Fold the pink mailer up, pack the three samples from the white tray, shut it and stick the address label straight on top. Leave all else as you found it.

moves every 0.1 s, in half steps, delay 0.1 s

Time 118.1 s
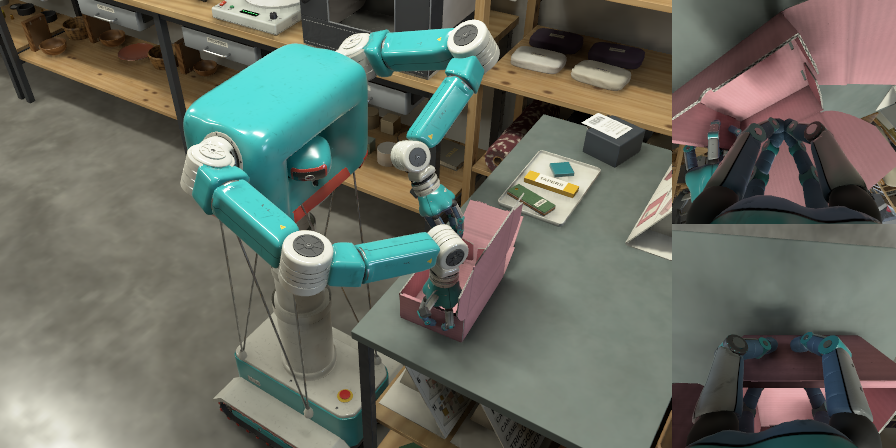C540 R543791510502600501477500597032t500481621i519500620m500527621r474500621e475724488 L552767553542586473541508591001t500507624i507500624m500493624r493500624e567684616

L478494485534552498500
L474496475531552498500
L464500460527550496500t500495497i492500496
L455504444524546496500m500507496
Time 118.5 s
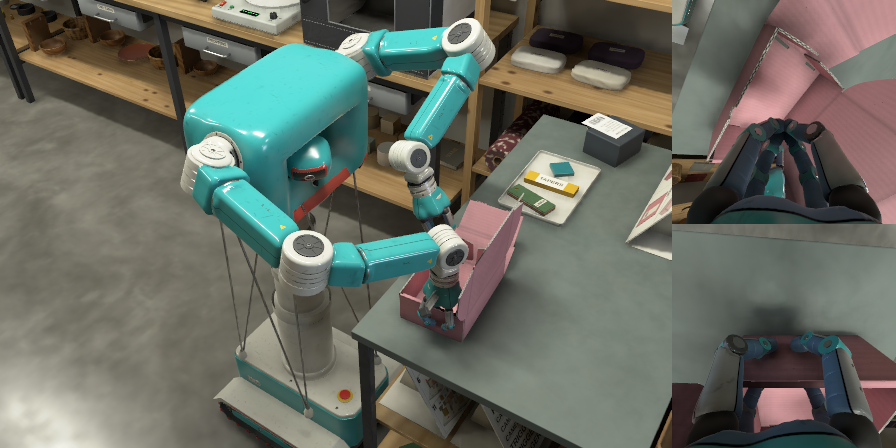C540 R543791510502600501477500597032t500481621i519500620m500527621r474500621e475724488 L545767548535591478572489568001t500507624i507500625m500493624r493500624e562683611

L447508429523544498500r507500496
L440512419518542499500e442526434
L437514416517540498500
L440512419516538499500
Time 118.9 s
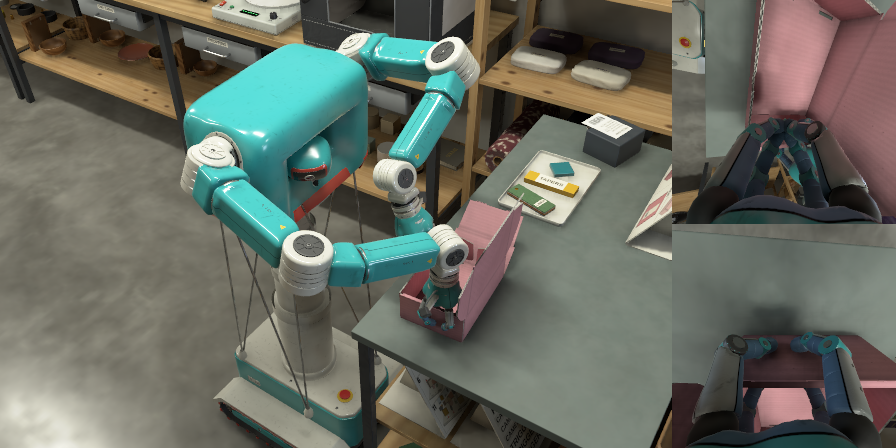C540 R543791510502600501477500597032t500481621i519500620m500527621r474500621e475724488 L532769531530594481589479540001t500507624i507500624m500493624r493500624e550689596

L456522440511530500500e457548458
L477528464507518499500i493500495e478548477
L490520484501508499500i493500496e492532488
Lt500496497e501512499
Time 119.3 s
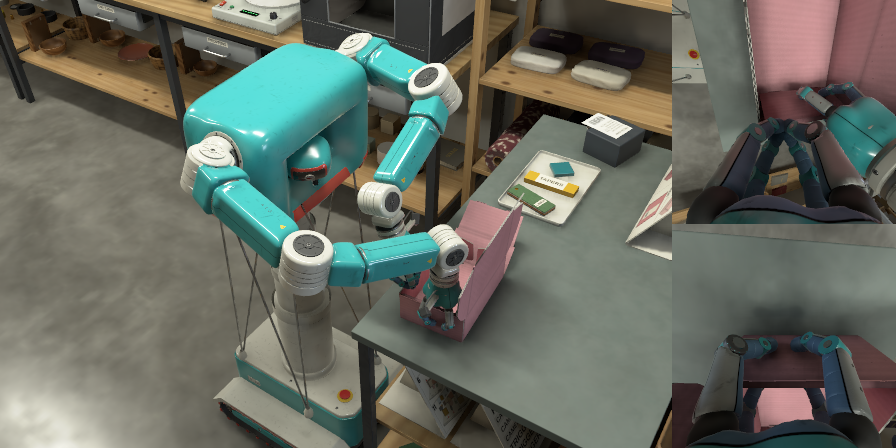C540 R543791510502600501477500597032t500481621i519500620m500527621r474500621e475724488 L526774523528595483594477525001t500507624i507500624m500493624r493500624e544697590

Lm500506496
hold
Rt500506497i490500496m500490497r510500497 Lr506500497
R494516494t500510495i485500493m500484494r516500494
R496508496i484500492m500483493r517500494
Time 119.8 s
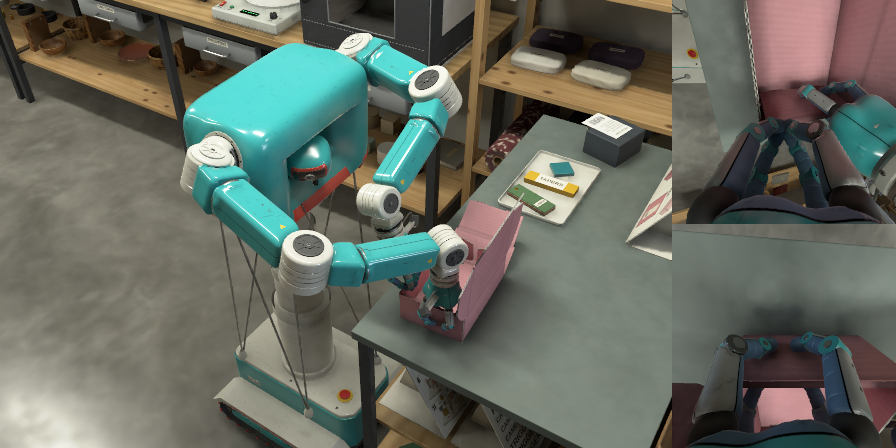C540 R543791510502600501477500597031t500482621i519500620m500526621r474500621e475724488 L526774522528594482594477524002t500508623i507500624m500492623r493500624e544698590

R496504496m500483494
R497500497t500510496
R497496497
R499494499
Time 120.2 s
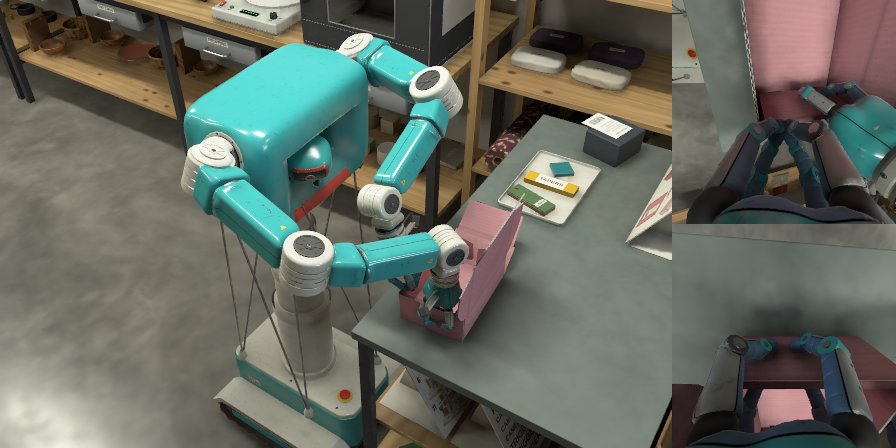C540 R543791510501600501478500597029t500483620i517500620m500525621r475500621e475724488 L526774522528594482594477524002t500508623i507500624m500492623r493500624e544698590

Lm500506497
Li494500497
Lt500496498
Rt500509495m500488495r512500495
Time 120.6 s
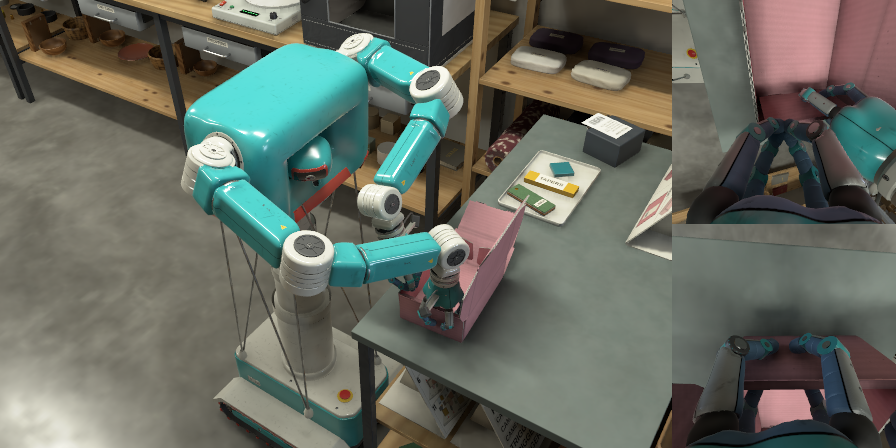C540 R543791510500600500478500598026t500483621i517500620m500522621r477500620e475723488 L526774522528594482594477524002t500508623i507500624m500492623r493500624e544698590

hold
hold
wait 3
R497496503i486499493m501488495r512499495
Ri486499493m501488495r512499495
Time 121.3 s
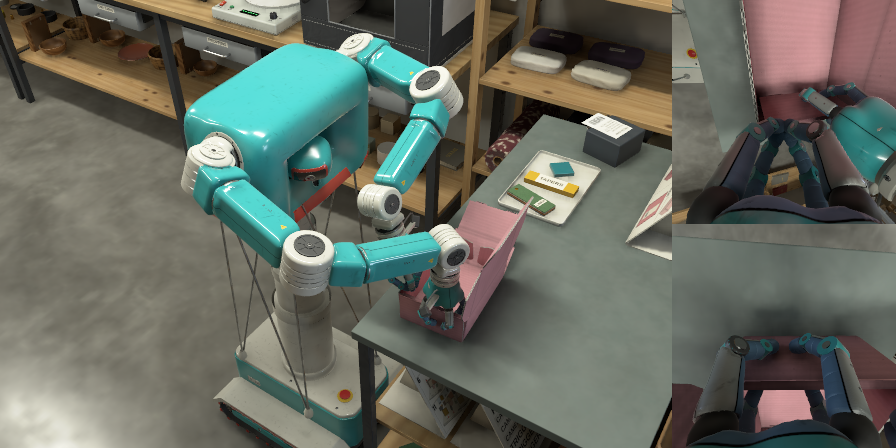C540 R543791510500600500478500597025t500484620i517500620m500522621r478500620e475723488 L526774522528594482594477525002t500508623i507500624m500492623r493500624e544698590

Ri486499493m501488495r512498495
Ri486498493m501488495r512498495 Lr505500497
Ri486498493m502488495r512498495
Rt500512493i481498490m502483492r517498492
Rt500522485i470498477m501470481r530498481
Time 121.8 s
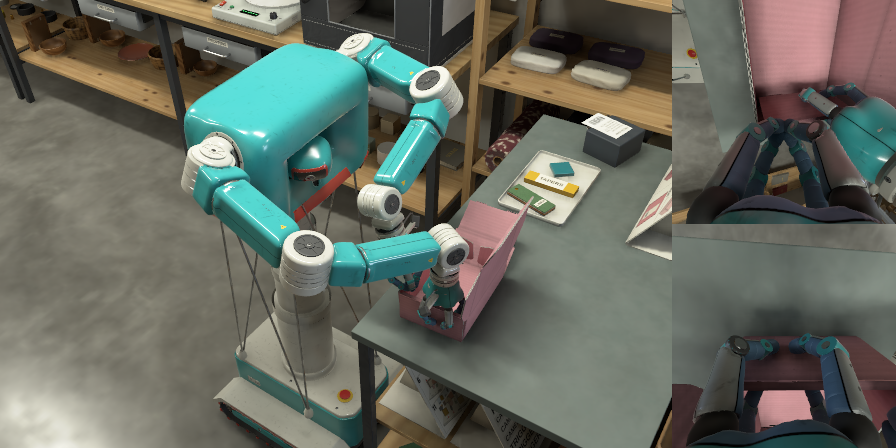C540 R543790510500600500478500598025t500484620i516500620m500522621r478500620e475723488 L526774522528595482594477524002t500508623i507500624m500492623r493500624e544698590

R499496501t500525481i466499470m501465474r535498474 Lt500497498m500505497
Rt500521484i468499472m501469476r532498476
Rt500520485i469500473m500469475r531500476
R500496500t500520486
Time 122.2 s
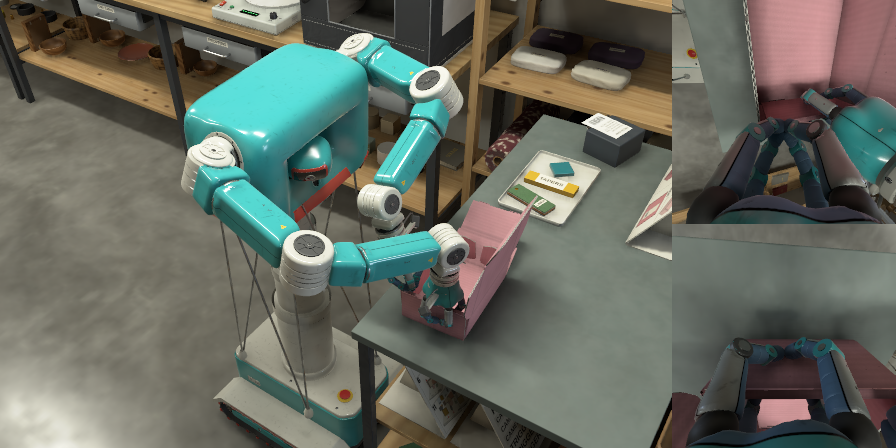C540 R543790510500600500478500597011t500491617i510500617m500516618r485500618e475723488 L526774522528594482594477524002t500508623i507500624m500492623r493500623e544698590

hold
R499496501t500520485
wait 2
R497500500t500518486i471500475m500471477r529500478
R497504500t500514491i476500483m500477485r523500485
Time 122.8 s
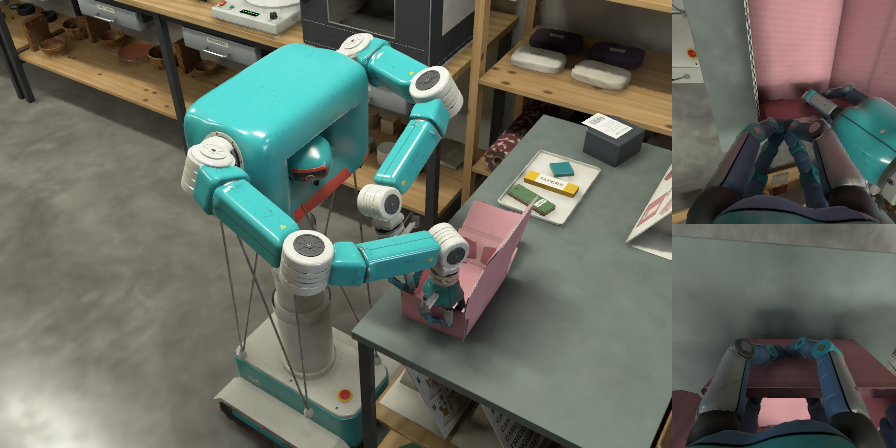C540 R543790510500600500478500597011t500491618i510500618m500516619r485500619e475723488 L526774522528594482594477524002t500508623i507500624m500492623r493500623e544698590

R499506501t500509495i483500489m500483491r516500491
R500504500t500506497i486500492m500488493r512500494
R499504501t500504497i489500494m500491495r509500495 Li495500497
R499504501t500503499i492500496m500493497r506500497
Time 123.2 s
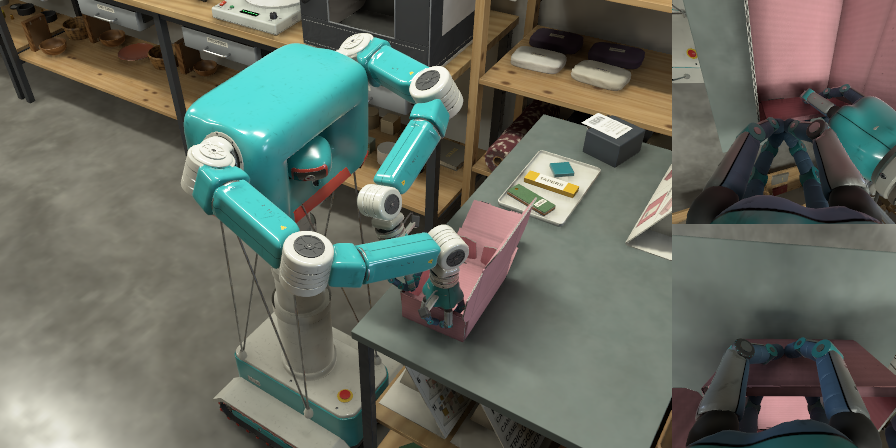C540 R543791510500600500478500598012t500490619i510500619m500516619r485500619e475724488 L526774522528594482594477525002t500508623i507500624m500492623r493500623e544698590

Rt500502499i493500497m500495498r505500498
Ri495500497m500496498r504500498
Rt500501500i496500498r503500499
Rm500497499
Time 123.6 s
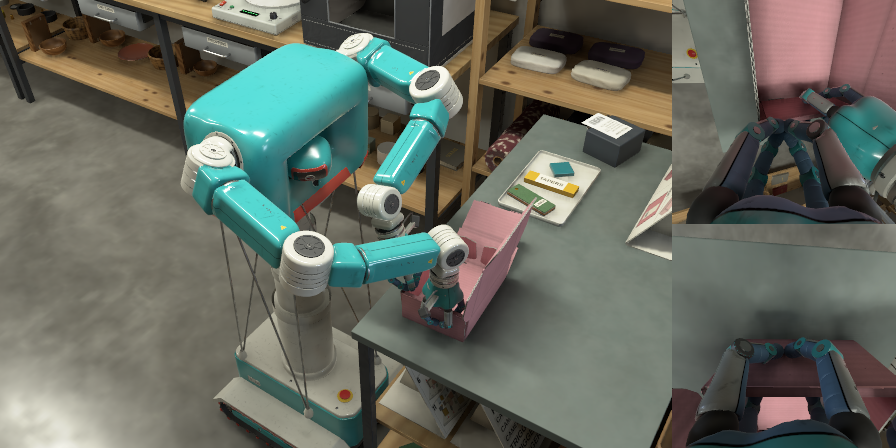C540 R543791510500600500478500598013t500490619i510500619m500516619r484500619e475724488 L526774522528594482594477525002t500508623i507500624m500492623r493500623e544698590

Ri497500499m500498499r502500499 L500498500
L501506499500502500500
Rt500501500 L506514497
Ri498500499 L504518499
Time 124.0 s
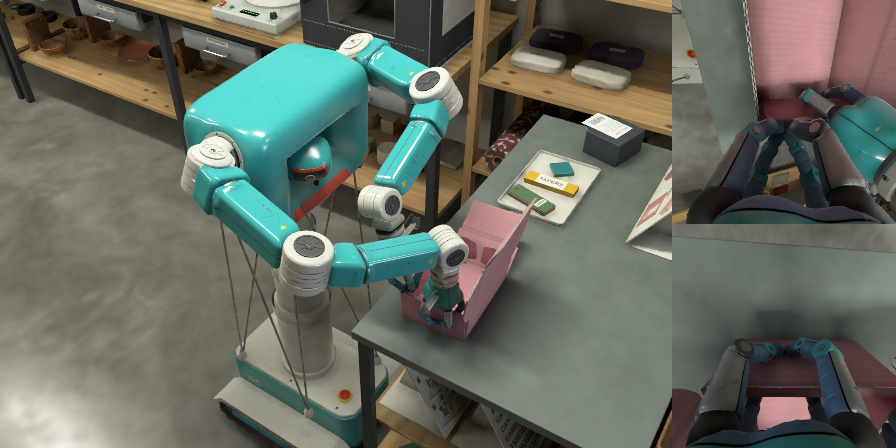C540 R543791510500600500478500598013t500490619i510500619m500517619r483500619e475724488 L527776522527595482594477524002t500508623i507500624m500492623r493500623e544700590

L500518500i495500497e503526497
Rm500498500r501500500 L499518501e503528497
Re501506501 L501520501t500497498e503528500
L501524501m500502499
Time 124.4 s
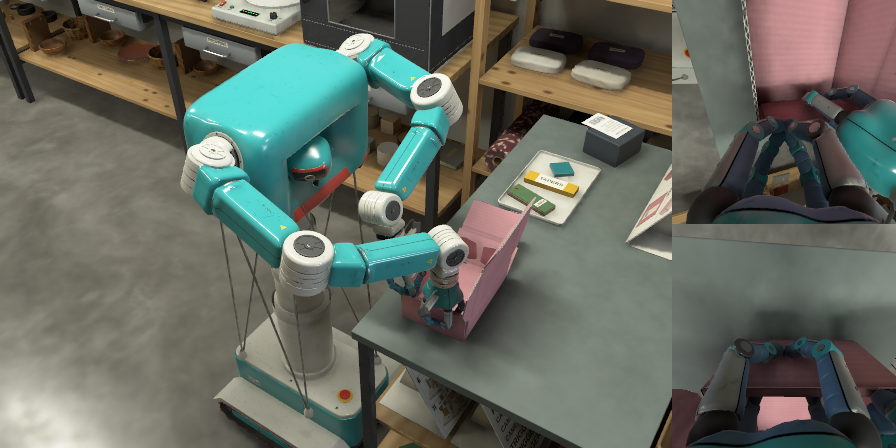C540 R543791510500600500478500598014t500489620i510500619m500517620r483500620e475724488 L526778521528594482594477524000t500508623i508500623m500494621r493500624e545703590

Rt500501499r502500499 L501528501
Rm499498499
Rm499498499
Rm499498499
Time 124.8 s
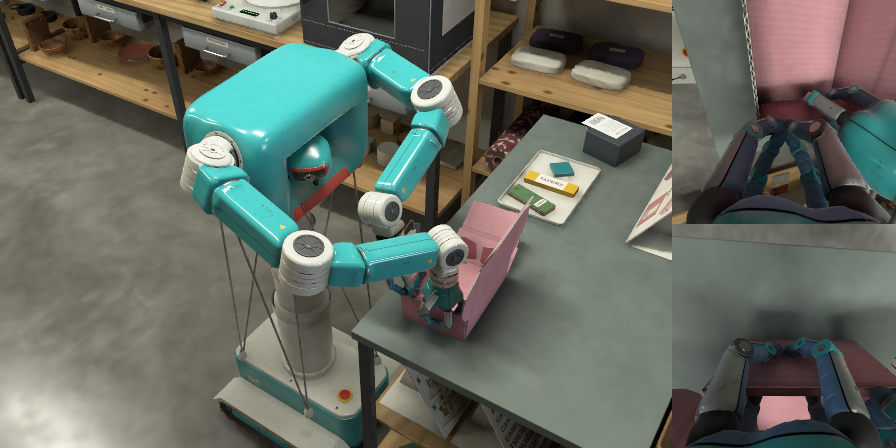C540 R543791510500600500478501598014t500489619i510500619m500517620r483500620e475724488 L526779521528594481594477524000t500508622i508500624m500496619r492500623e545704590

Ri499500500m499498499 Lr506500498
Rm499498499 Lm500500501
Rm499499499 Lr505500498
Rt500501500m500499500r501500500
Rt500499500i501500500m500501500r499500500
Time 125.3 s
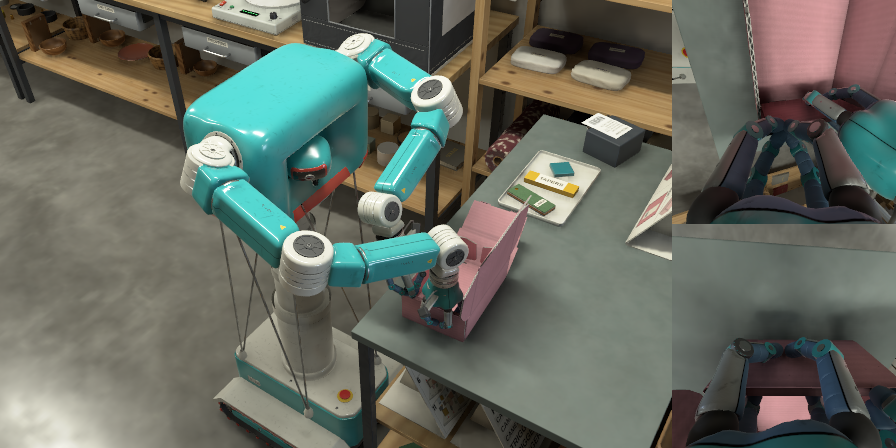C540 R543791510500600500478500598014t500489619i511500619m500517620r483500620e475724488 L526779521528594481594477524000t500508622i508500624m500496619r492500623e545704590

Rt500498500i502500500m500502500r498500500
Rt500496500i504500500m500504500r496500500
Rt500495500i505500500m500505500r495500500 Lm500499501
Rt500489502i511500502m500508502r493500502 Li494500497r505500498
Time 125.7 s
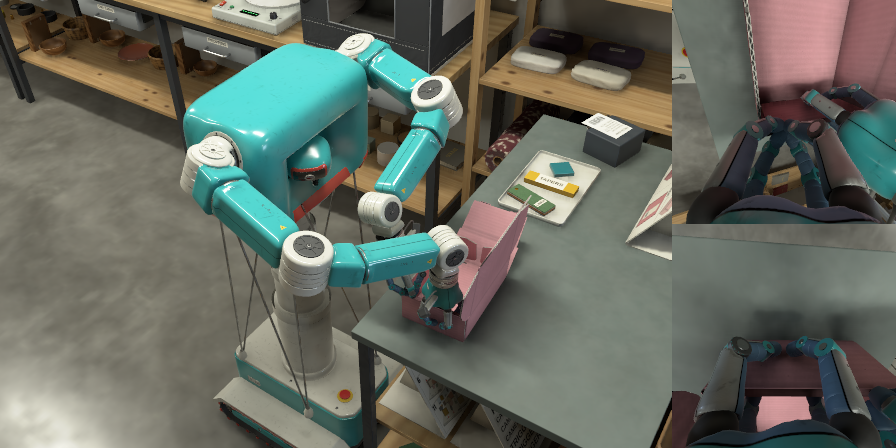C540 R542792510500600500478500598021t500485619i514500619m500520620r480500620e475724488 L526779521528594481594477524000t500508622i508500624m500496619r492500623e545704590

Rt500490503i511500503m500506502
Rt500492503i509500504m500503503r497500503
Rt500496502m500501502r498500502 L503524503m500499501
Ri503500501m500501501 Lr504500498
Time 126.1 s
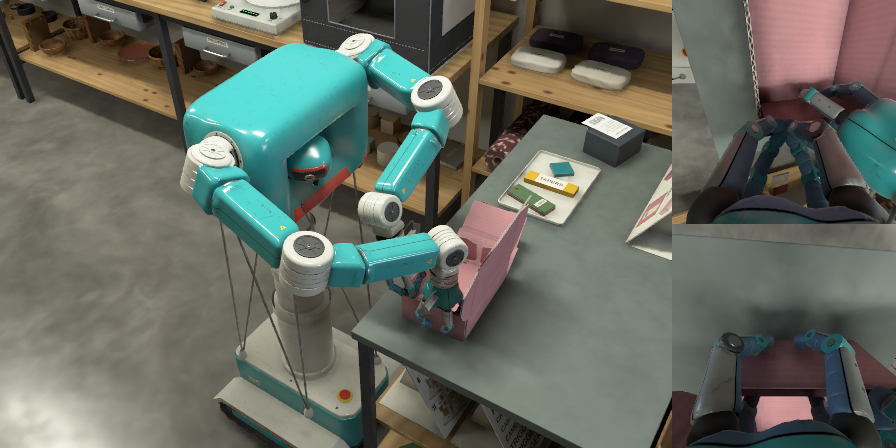C540 R542792510500600500478500598037t500475623i525500623m500526623r474500623e475724488 L526779521528594481594477524000t500508622i508500624m500496619r492500622e545704590

Rt500498500 L503526503
Rt500499500
hold
hold
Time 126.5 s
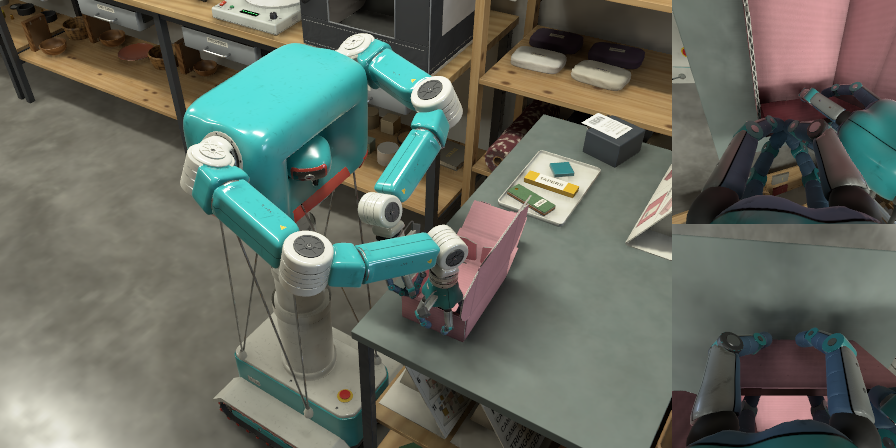C540 R542792510500600500478500598039t500474623i526500623m500527623r474500623e475724488 L526779521528594481594477524000t500507622i508500624m500496619r491500622e545704590

Lr504500499
hold
R504500496 Lt500497498
hold
R501500499
Lt500496499
